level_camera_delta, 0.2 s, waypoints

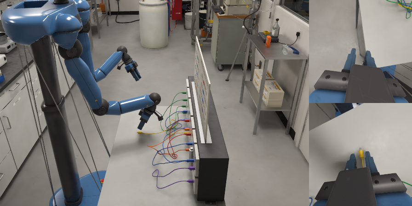R -112 1034 1557, -41 91 11, 26 0 97, 28. L -142 893 1968, 47 87 -17, -34 0 -94, 28. Base. Camera 1094, -1 49 87, 100 3 0

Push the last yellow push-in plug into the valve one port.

R500500500500500500500 L496501507501499500500 B500500500
